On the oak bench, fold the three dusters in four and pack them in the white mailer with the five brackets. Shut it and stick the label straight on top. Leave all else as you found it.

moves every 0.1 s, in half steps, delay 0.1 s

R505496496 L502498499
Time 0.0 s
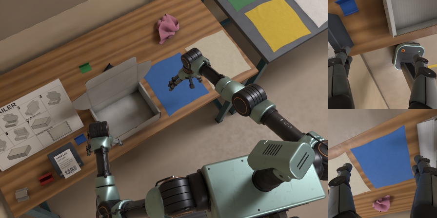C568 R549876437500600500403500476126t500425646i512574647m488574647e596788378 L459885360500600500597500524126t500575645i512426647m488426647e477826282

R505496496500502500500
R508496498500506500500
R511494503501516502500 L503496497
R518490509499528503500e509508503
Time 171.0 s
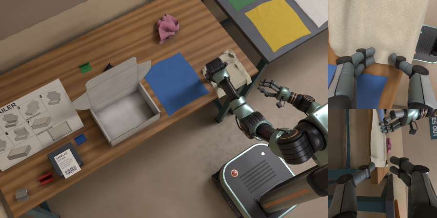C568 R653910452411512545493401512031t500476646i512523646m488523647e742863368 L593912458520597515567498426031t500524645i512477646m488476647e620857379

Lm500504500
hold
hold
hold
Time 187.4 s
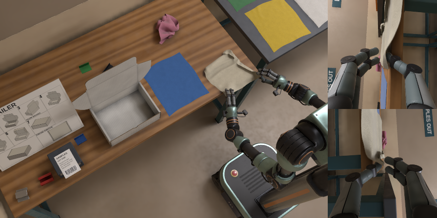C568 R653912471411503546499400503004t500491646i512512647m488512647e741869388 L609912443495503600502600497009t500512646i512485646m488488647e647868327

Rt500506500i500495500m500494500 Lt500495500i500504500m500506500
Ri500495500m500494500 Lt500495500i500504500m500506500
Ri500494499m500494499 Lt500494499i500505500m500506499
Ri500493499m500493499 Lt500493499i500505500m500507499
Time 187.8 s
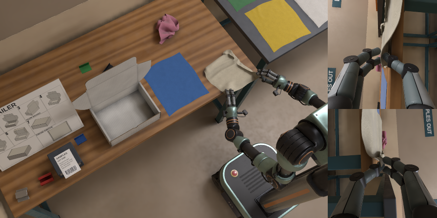C568 R653912471411503546499400503000t500496647i512508648m488507647e741869387 L609912443495503600502600497001t500509646i512489647m488493648e647868327

Ri500492499 Lt500498499i500506500
Rt500510494i500492496m500492496 Li500507499m500504498
Rt500519490i500486493m500486493 Li500509499
Rt500524485i500482490m500482490 Li500509498
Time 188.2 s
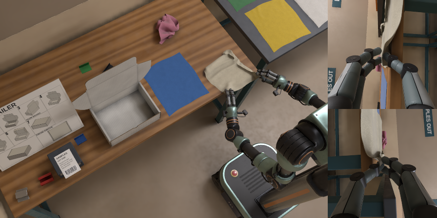C568 R653912471411503546499400503000t500496647i512505648m488503648e741869387 L609912443495503600502600497000t500510647i512491648m488494648e647868327

Lt500488495i500508496m500510496
Lt500480490i500513493m500517493
Lt500474485i500518489m500522489
R501500497
L499500498t500474486
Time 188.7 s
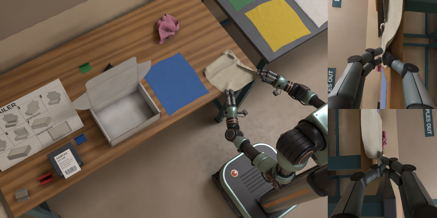C568 R653912471411503546499400503000t500499645i512504647m488502647e741869387 L609912443495503600502600497000t500510647i512493648m488494648e647868327

R502502499 L499502498i500518491
R500504500 L499502498
R500504500 L502502499
R499504498 L502504499
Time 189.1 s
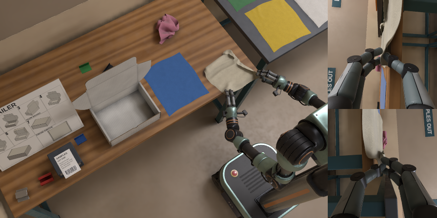C568 R653913471411503546499400503000t500499645i512504647m488502647e741869388 L609913443495503600502600497000t500510647i512493647m488494648e646868327

R501502497 L500504500
R501502497 L499504498
R502504499
L501502497
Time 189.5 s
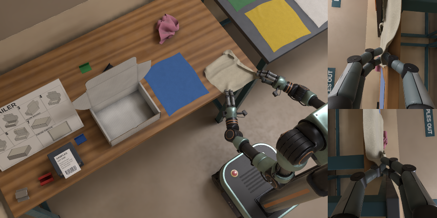C568 R653914471411503546499400503000t500499645i512504647m488502647e741869388 L609914443495503600502600497000t500510647i512493647m488494648e646869328

R499502498
R499502498 L500502500
hold
hold
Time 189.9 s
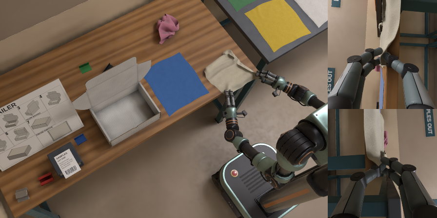C568 R653915471411503546499400503000t500499645i512504647m488502647e740869389 L609914443495503600502600497000t500510647i512493647m488494648e646869328

hold
L501498497
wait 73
R501492497499500498500 L501494497
R501486497 L499486496497500499500
R501474496497500497500 L498472494495500497500
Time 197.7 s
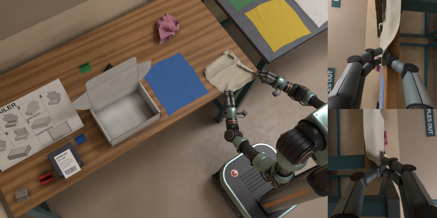C568 R653914471411503546498400503000t500499645i512504647m488502647e741869388 L609914443495503600502600497000t500510647i512493647m488494648e646869328

R501462496494500496500 L498462494494500496500
R501450496492500496500 L498450492494500496500
R501444496492500496500 L496444493492500496500
R500442494492500496500 L495442491492500496500
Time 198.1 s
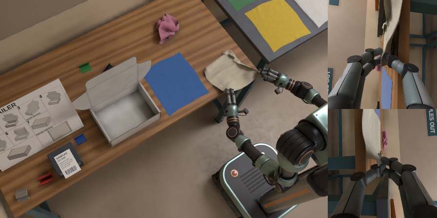C568 R653906471411508545495400507000t500499645i512504647m488502647e743868384 L608906442495508600505600492000t500510647i512493647m488494648e649867324

R501442496492500494500t500520488 L493442492494500494500
R501448496494500496500 L495450491494500494500
R501454497495500497500 L496456493494500496500
R499468498495500497500 L499468496
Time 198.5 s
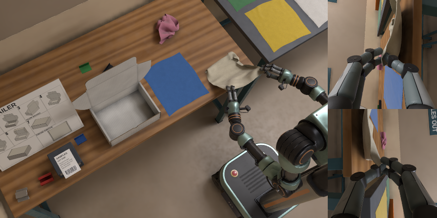C568 R653894470412514545491401513000t500499645i512504647m488502647e746866379 L607894440496514599509599486000t500510647i512493647m488495648e652866318

R499480498 L499478498497500499500
R499490498 L499490498
hold
hold
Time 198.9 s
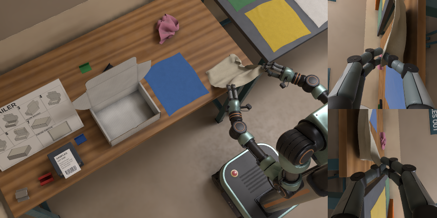C568 R653891470412515545490402514000t500499645i512504647m488502647e747866378 L606891440496515599509598485000t500510647i512493647m488495648e652865318

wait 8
Lm500520490
hold
R501492497 L500492500
R501484497497500499500 L499484498499500498500
R499470498496498499500 L499468498497500497500
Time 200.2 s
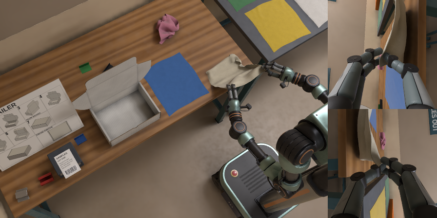C568 R653890469412516545490402515000t500499645i512504647m488502647e747865378 L606890440496515599510598485000t500510647i512493647m488495648e652865318

R499454498496498499500 L499454496497502497500
R500440500495498497500 L497440499497504497500
R500432500495496497500 L497432497495504497500
R499426498495496497500 L497426497494502496500
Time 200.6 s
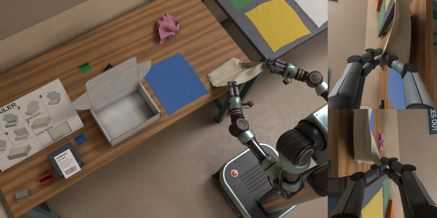C568 R652881469411518543488402518000t500499645i512504647m488502647e748865378 L606881440498518598511598482000t500510647i512493647m488495648e652865317

R499426498493496498500 L497426497496502495500
R500426500493498498500 L497426499496502495500
R502426499495498497500 L497426497495502497500
R501428497495498497500 L499428496497502497500
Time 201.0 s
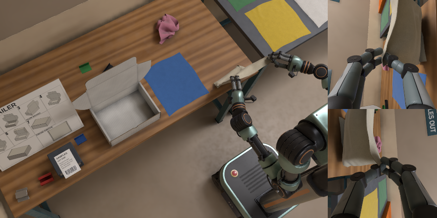C568 R652865469411522540486403522000t500499645i512504647m488502647e750866382 L605865439500522598514597478000t500510647i512493647m488495648e651866318

R501428496495498497500 L501428496497502497500
R503432495495498497500 L500432494497502497500
R503438497496500499500 L500438494497502497500
R501456497497500499500 L501458496497502497500
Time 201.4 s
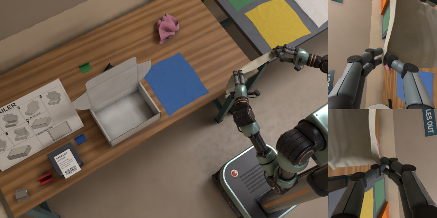C568 R653850469411525538484405525000t500499645i512504647m488502647e750867390 L605850438502525597516595475000t500510647i512493647m488495648e646868323

R501470496 L499472498
R501484497 L499484498
L501492497500500500500
hold
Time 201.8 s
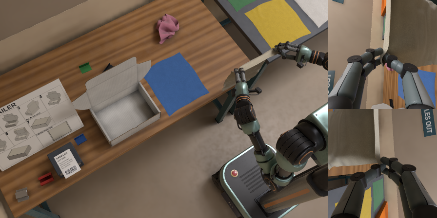C568 R653846469411526538483405526000t500499645i512504647m488502647e749868392 L605846438503526597517595474000t500508646i512494647m488496647e644869324

hold
hold
hold
hold
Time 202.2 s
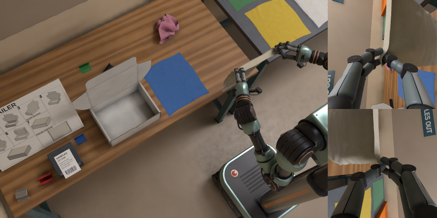C568 R653846469411526538483405526000t500499645i512504647m488502647e750868392 L605846438503526597517595474000t500508646i512494647m488496647e644869325

hold
hold
hold
hold
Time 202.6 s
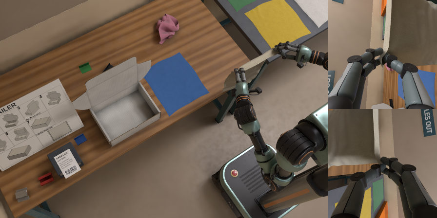C568 R653846469411526538483405526000t500499645i512504647m488502647e750868392 L605846438503526597517595474000t500507646i512494647m488496647e644868324

hold
hold
hold
R502502493 L504502494
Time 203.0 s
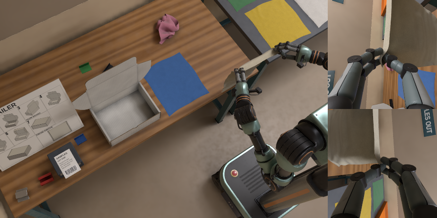C568 R653846469411526538483405526000t500499645i512504647m488502647e750868392 L605846438503526597517595474000t500507646i512494647m488496647e644868324

R506506487 L507506489
R512514479501500502500 L512514479503500501500
R518524473503500503500 L518524471503500503500
R520534470 L519534468503500503500
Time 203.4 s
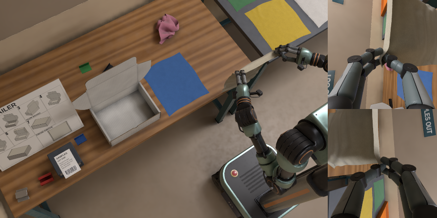C568 R654849466411525538484405526000t500499645i512504647m488502647e751867389 L607849435503525597517595475000t500507646i512494647m488496647e646868321

R518542471503500501500 L518542471503500503500
R515550476 L515550476
R513556481 L513556481
R508556487 L510556486
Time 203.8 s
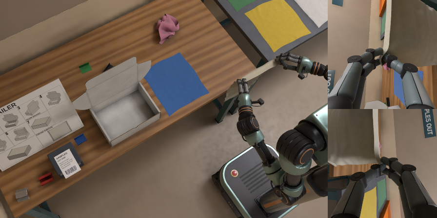C568 R658860460411524538485404524000t500499645i512504647m488502647e758862377 L610860429502524597515596476000t500507646i512494647m488496647e654862309

R506554492 L506554492
R497544503497500499500 L497544505497500499500
R485536520494500496500 L487536519495498497500
R475528538492502494500 L475528538492498496500
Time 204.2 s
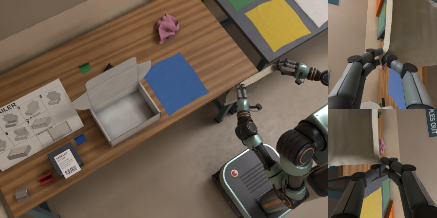C568 R658869460411525538484404525000t500499645i512504647m488502647e758861374 L611869429502524597515596476000t500507646i512494647m488496647e654861307

R469524548492502494500 L468524549490498495500
R466520549494502494500 L466520551490498495500
R468516549494502494500 L469516546492498496500
R471512545494502494500 L470512544492498496500
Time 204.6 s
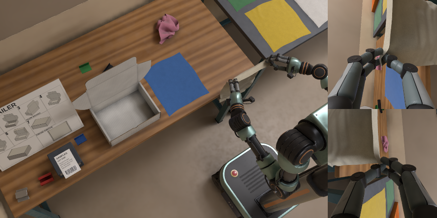C568 R651874471413531538480407531000t500499645i512504647m488502647e747867384 L603874440502531595519593469000t500507646i512494647m488496647e647867320

R471510545494502496500 L470510544492498496500
R471510545494502496500 L471510545494498496500
R471510545492500496500 L469510546494498496500
R471510545494500496500 L471510545493498498500
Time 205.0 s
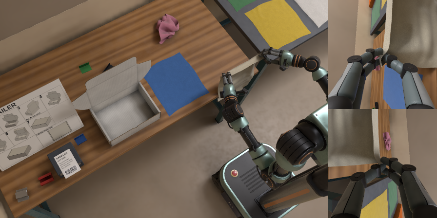C568 R645877480414535537478409534000t500500645i512504647m488502647e740869392 L598877449502535594522591466000t500507646i512494647m488496647e642869328

R472512543494502496500 L472512543493498498500
R472514543494502496500 L472514543495498497500
R472516543496502495500 L470516544495500497500
R471516541497502497500 L472516543495500497500
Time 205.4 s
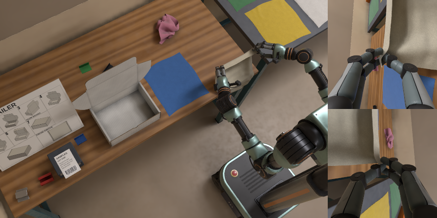C568 R639880490415539536475411539000t500500645i512504647m488502647e733870402 L592880459501539592524589462000t500507646i512494647m488496647e635870339

R472518543495502497500 L470518544495498497500
R472520543495500497500 L471520541495498497500
R472520543496500495500 L471520541495500497500
R472520543496502495500 L471520541495500497500
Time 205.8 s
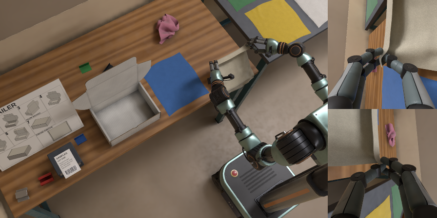C568 R632885500416542535473413542000t500500645i512504647m488502647e724869413 L585885470502542591526587459000t500507646i512494647m488496647e627869350

R473522540497502497500 L473520540495498497500
R476520537497502497500 L476520535495498497500
R481516532497500497500 L481518532
R486512521 L486512521497500499500
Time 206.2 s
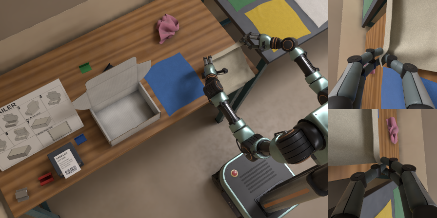C568 R627889508418545535472415544000t500500645i512504647m488502647e720867420 L580889477502545589528585456000t500507646i512494647m488496647e622867357

R493508511 L491506511
R497502503 L497502503
R500496500500502500500 L500498500
hold
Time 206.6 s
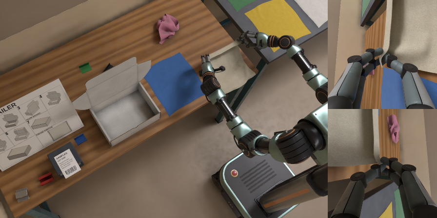C568 R626891510418546534471415545000t500500645i512504647m488502647e717866423 L578891480503546589529585455000t500507646i512494647m488496647e619866360

hold
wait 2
R499498503 L498498501
R496498506499500498500 L496498506
R492500513497500499500 L490500514497498499500
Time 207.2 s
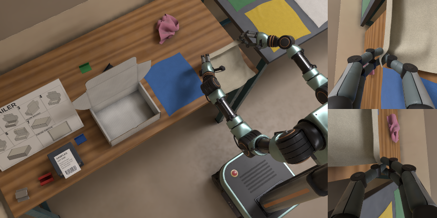C568 R625891511418546535471415545000t500500645i512504647m488502647e717866423 L578891480503546589529585455000t500507646i512494647m488496647e619866361

R488502521497500499500 L485502520
R487502525497500499500 L485502524497500499500
R487502523497500497500 L486502521497500499500
R490500516 L489500516497500499500
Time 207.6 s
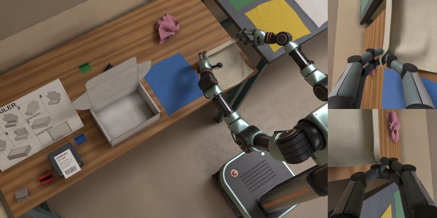C568 R622892516419548533470417547000t500500645i512504647m488502647e713863429 L575892485503548588530583454000t500507646i512494647m488496647e615863366

R494498508 L494498508
L498496501
R500496500
hold
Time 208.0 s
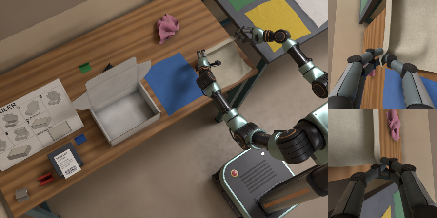C568 R621892517419549533470417547000t500500645i512504647m488502647e712862431 L574892487503548588530583453000t500507646i512494647m488496647e614862368

hold
hold
R504496494 L503496495
R506492487 L507492489
R514488479503500501500 L514490479501500502500
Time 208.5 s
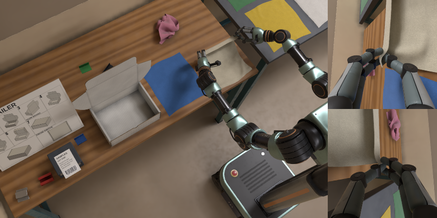C568 R622892517419549533470417547000t500500645i512504647m488502647e713863430 L574892486503548587530583453000t500507646i512494647m488496647e615862367

R518486471 L520486472503500501500
R524488465503500503500 L524486465503500501500
R525490460503500503500 L525490460503500503500
R527496460503500503500 L527496460503500503500
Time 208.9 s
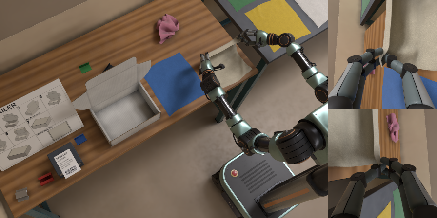C568 R626890510418546534471416545000t500500645i512504647m488502647e717866423 L578890479502547588529584454000t500507646i512494647m488496647e620866360

R527500460503500501500 L527502460504500501500
R527506460503500501500 L527508460504500501500
R526512458503500503500 L527512460
R527516460503500503500 L527516460503500501500
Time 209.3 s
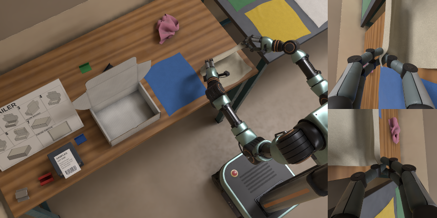C568 R632891502418545535472414544000t500500645i512504647m488502647e723869414 L584891471501545589528586457000t500507646i512494647m488496647e626869352

R527518460503500501500 L527518460503502503500
R524518463503500501500 L525520462
R522520463 L522520465
R522524465 L522524465
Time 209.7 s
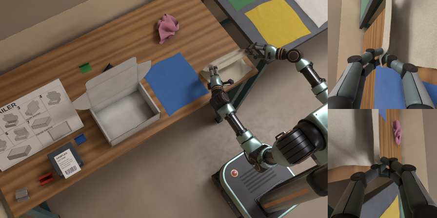C568 R636895495417543536473413542000t500500645i512504647m488502647e727870408 L588895464501544590527586458000t500507646i512494647m488496647e630870345

R523526467 L523526467
R520526470 L520526470
R517526474 L517524474
R511518482 L511516482
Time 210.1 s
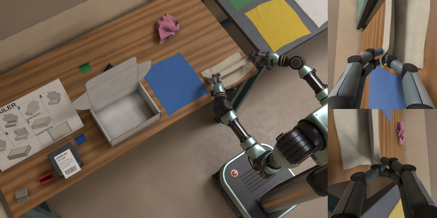C568 R640900488417543536473413542000t500500645i512504647m488502647e731870401 L592901458501544590527586458000t500507646i512494647m488496647e635870339

R507512489 L507512489
R504504494
hold
L501498497
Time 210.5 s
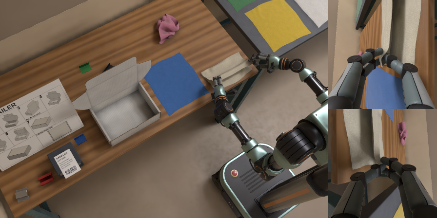C568 R641903486417543536473413542000t500500645i512504647m488502647e733870399 L594903456501544590527586458000t500507646i512494647m488496647e636870337

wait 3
R501500497 L501500497499500498500
R503504497497500499500 L503504495497500499500
R506508492494500496500 L506508492494500496500
R510512491491500492500 L508512487492498494500
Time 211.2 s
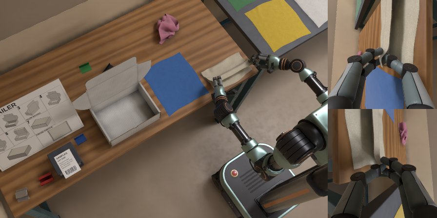C568 R642904486418544535472414543000t500500645i512504647m488502647e733870399 L594904455502545589528586456000t500507646i512494647m488496647e636870336

R510516486489500493500 L510516484489498493500
R510520486487500492500 L510520484489500491500
R508520487489500491500 L508518487489500491500
R507514489489500493500 L507516489489500493500
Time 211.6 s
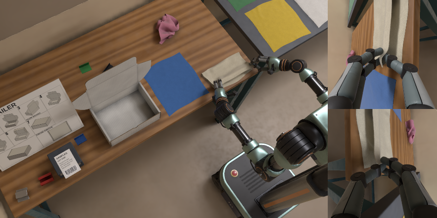C568 R644908483420552531468420550000t500500645i512504647m488502647e733870398 L596908452504551586533580450000t500507646i512494647m488496647e637870336

R506510492492500496500 L506510492492500496500
R504506494495500497500 L503506495495500497500
hold
hold
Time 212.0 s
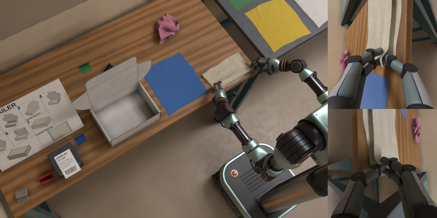C568 R645910482422556529465423554000t500500645i512504647m488502647e733870399 L597910451506556583535577446000t500507646i512494647m488496647e637870336

L501498497
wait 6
R502496499t500516490i500486493m500486493 L501496497t500480489i500515493m500516492
R502494499t500502496i500497497m500498497 L501492497t500493494i500504496m500503496
R501492497t500486500i500510500m500512500 L501492497t500507498i500491499m500490499
R501492497t500482501i500515500m500515500 L501492497500502500500t500513500i500487500m500485500
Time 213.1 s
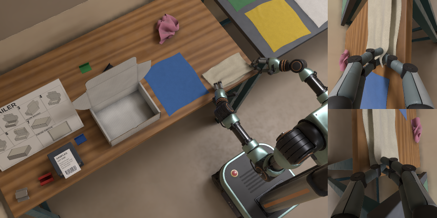C568 R645910482422556529465423554000t500498644i512503646m488503646e733870399 L597910451506556583535577446000t500508645i512494646m488496647e637870336

R501494497t500480502i500518501m500515501 L501492497t500514501i500486501m500484500
R501494497t500488501i500511501 L502492499t500509501i500492501m500491500
Rt500496500i500504500m500504500 Lt500503500
R501496497 L501496497
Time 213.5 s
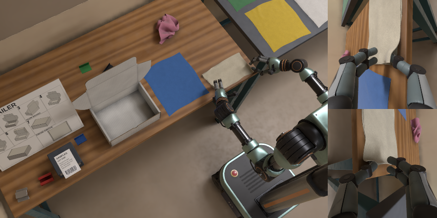C568 R645909482422556529465423554022t500479646i512519647m488518647e734870398 L597909451506556583535577446022t500520645i512481646m488481646e637870336

R506496494t500501500i500499500 L503496491t500499500
R513496487 L507496483
R520492479 L510492473
R523486474 L515486468499500498500
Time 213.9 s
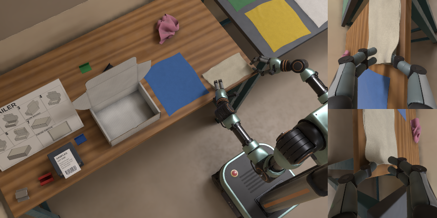C568 R646908481422556529465423554023t500479645i512520647m488519647e735870397 L597908449506556583535577446023t500520645i512481647m488481646e637870334

R517472480494498494500 L514472479493502492500
R504462488484498490500 L513462494487506485500
R494464496479500488500 L511464507484508482500
R489478499479500486500 L511480513484506482500
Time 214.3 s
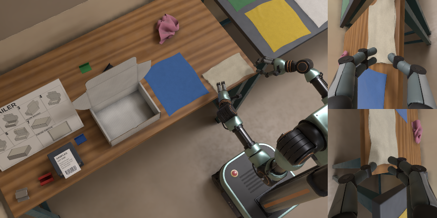C568 R649902476424561524462429559023t500480645i512519647m488519647e736870397 L601902445512560579538570440022t500520645i512481647m488481646e636870334

R485488505480500485500 L509488522487506481500
R478494509483500487500 L507496529487506481500
R470500518484500489500 L502500539488506483500
R460502526482500489500 L497502549488506483500
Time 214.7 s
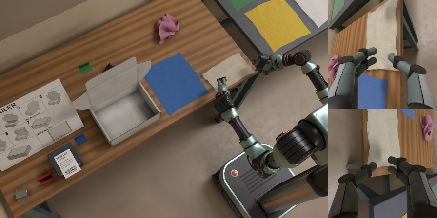C568 R646901477430570516456441567023t500480645i512519647m488519647e729870402 L602901449523565573544560433022t500520645i512481647m488481646e633870341

R452504535482500489500 L493506561490506482500
R448506540484500489500 L489508569490504482500
R449510542484500489500 L488510567491504484500
R452510539486500490500 L488508561492504488500
